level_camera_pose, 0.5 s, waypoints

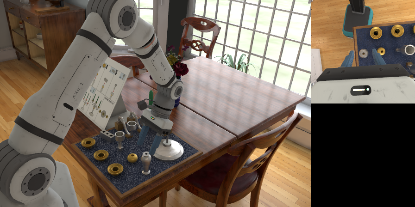R -14 653 847, -34 90 -28, -63 0 77, 56. Base. Camera 787, 1 49 87, 100 -3 0
R497663462466590472437500577056 B500500500

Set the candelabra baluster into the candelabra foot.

R497677462467590472437501577016
